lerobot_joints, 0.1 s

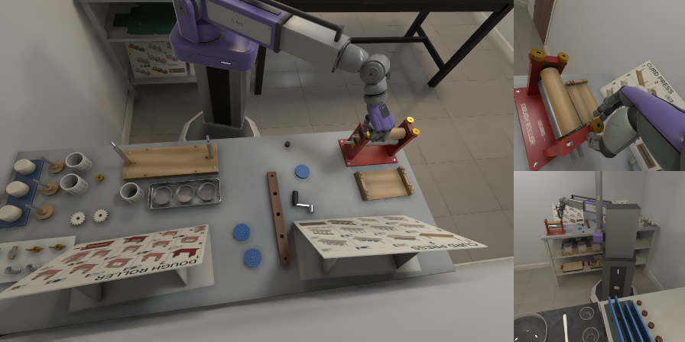R joints -65 94 170 -12 -60 20, 390 678 1038, 0 -2 -100, 68 74 -2, 29, tips 15 25 122, 23 69 123, 7 69 123, -9 30 75, -18 31 67. Torso joints 696. Base. Camera 933 317 1705, -44 -1 -90, -16 98 7
{"j1.pos": -64.8, "j2.pos": 94.0, "j3.pos": 170.5, "j4.pos": -12.5, "j5.pos": -59.8, "j6.pos": 20.0, "grip.pos": 31, "thumb_x.pos": 15.0, "thumb_y.pos": 24.9, "thumb_z.pos": 121.7, "index_x.pos": 23.3, "index_y.pos": 69.2, "index_z.pos": 122.9, "middle_x.pos": 6.5, "middle_y.pos": 69.2, "middle_z.pos": 122.9, "ring_x.pos": -8.7, "ring_y.pos": 29.9, "ring_z.pos": 75.4, "little_x.pos": -17.6, "little_y.pos": 31.5, "little_z.pos": 66.9, "t1.pos": 696.2, "forward.pos": 0.0, "left.pos": 0.0, "turn_left.pos": 0.0}

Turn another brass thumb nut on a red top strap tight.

{"j1.pos": -59.8, "j2.pos": 93.9, "j3.pos": 174.6, "j4.pos": 11.5, "j5.pos": -58.8, "j6.pos": -19.3, "grip.pos": 31, "thumb_x.pos": 14.9, "thumb_y.pos": 25.0, "thumb_z.pos": 121.7, "index_x.pos": 23.2, "index_y.pos": 68.8, "index_z.pos": 122.9, "middle_x.pos": 6.6, "middle_y.pos": 69.3, "middle_z.pos": 122.9, "ring_x.pos": -8.6, "ring_y.pos": 30.5, "ring_z.pos": 76.7, "little_x.pos": -17.6, "little_y.pos": 32.5, "little_z.pos": 68.7, "t1.pos": 696.2, "forward.pos": -0.1, "left.pos": -0.2, "turn_left.pos": 0.0}
